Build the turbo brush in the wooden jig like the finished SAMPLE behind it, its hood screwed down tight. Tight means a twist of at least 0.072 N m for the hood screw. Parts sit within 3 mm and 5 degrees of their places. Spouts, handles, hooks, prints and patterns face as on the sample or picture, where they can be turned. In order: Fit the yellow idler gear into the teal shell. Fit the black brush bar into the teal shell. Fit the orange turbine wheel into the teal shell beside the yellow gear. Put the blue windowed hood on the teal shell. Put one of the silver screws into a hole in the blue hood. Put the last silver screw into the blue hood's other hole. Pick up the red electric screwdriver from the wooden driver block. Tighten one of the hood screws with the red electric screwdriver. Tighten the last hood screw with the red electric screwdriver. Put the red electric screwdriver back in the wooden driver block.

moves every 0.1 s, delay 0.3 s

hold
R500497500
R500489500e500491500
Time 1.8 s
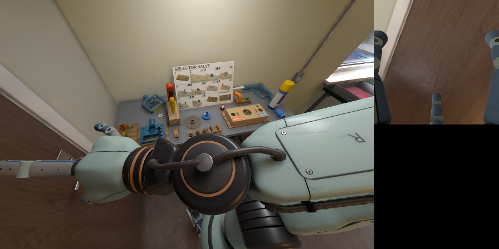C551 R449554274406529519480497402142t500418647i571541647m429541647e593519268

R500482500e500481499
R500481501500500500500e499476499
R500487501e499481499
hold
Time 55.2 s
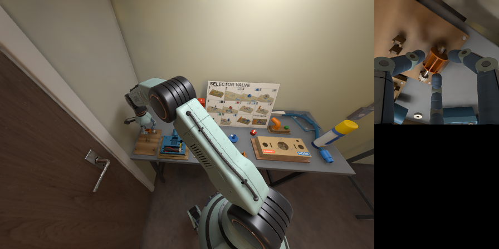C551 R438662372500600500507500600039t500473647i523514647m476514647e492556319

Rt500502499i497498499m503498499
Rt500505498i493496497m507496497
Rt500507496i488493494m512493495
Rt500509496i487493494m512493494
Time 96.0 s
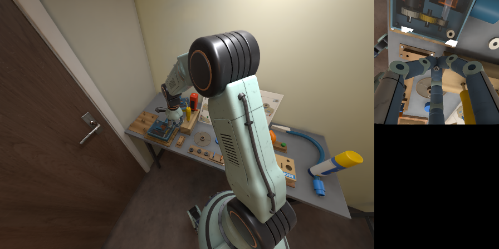C551 R482648371500600499561500579001t500491645i507504645m493504645e518530311

hold
R500501500
hold
hold
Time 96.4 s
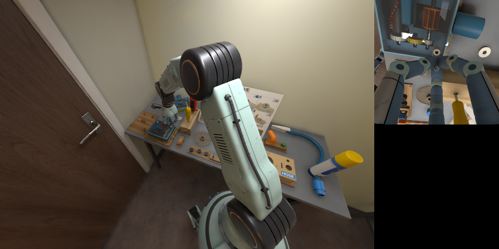C551 R476649376500600500567500575001t500491645i508504645m493504646e513535316

hold
R500505499
R501510499
R501510500
R500508501
R499507500
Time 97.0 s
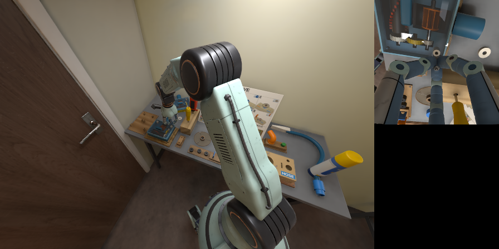C551 R476650376500600501567500575001t500491645i508504645m493504646e513536316

R500506500
R500504500
hold
hold
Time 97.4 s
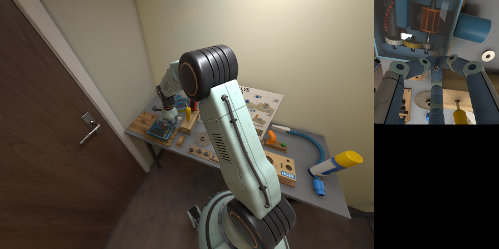C551 R476654376500600500567500575001t500491645i508504645m493504646e512537317

hold
Rt500501499m501499499
Rt500501500i499500500m501500500
Rt500498500i502501500m498501500
Rt500496500i504502500m496502500
Rt500492500i508504500m492504500
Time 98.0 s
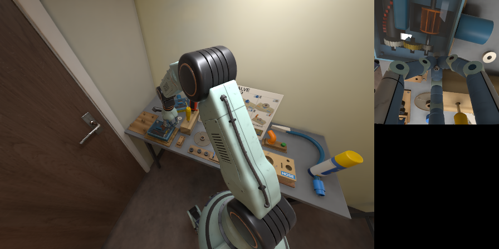C551 R476655376500600500567500575002t500491645i508504645m493504646e512538318

Rt500492501i506504501
Ri505503502m494503501
hold
hold
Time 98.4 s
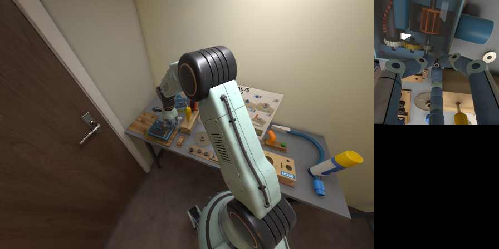C551 R476655376500600501567500575013t500485646i513507645m488507646e512538318

R500499500
hold
hold
hold
R500491500
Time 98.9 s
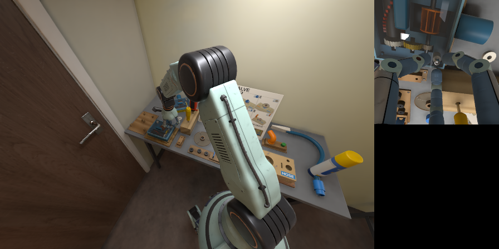C551 R476655376500600500567500575021t500481647i516509647m484509646e512538318

R500479500
R500465500
R500455500
R502449501500498500500
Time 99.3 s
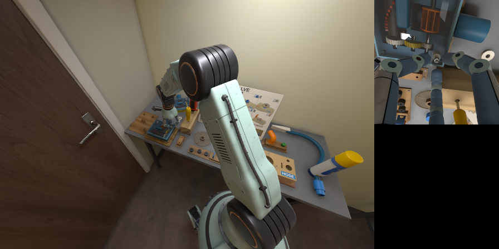C551 R476652376500600500567500575021t500481647i516509647m484509646e513537317

R504447503500494500500
R508454506499488500500
R511462509499484499500t500494500i505503500m495503500
R512472510500482499500t500482500i516509500m485509500
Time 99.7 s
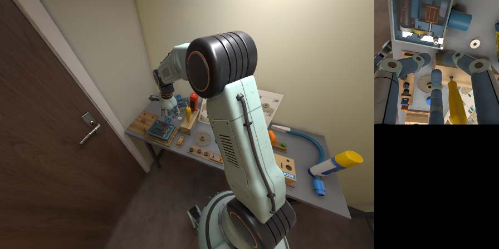C551 R477632376500600501565499576021t500481647i516509647m484509646e517530311

R513481510500481500500t500478500i520511500m481511500
R513486510500481500500i516509500
R512489510500482500500
R513491510500481499500
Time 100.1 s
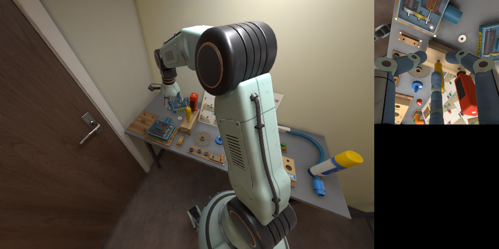C551 R482617380500600501544499590041t500470647i524514647m476514646e521525307

R513493510500481499500
R513495510500481500500
R513496510500481500500
R512497510500482500500
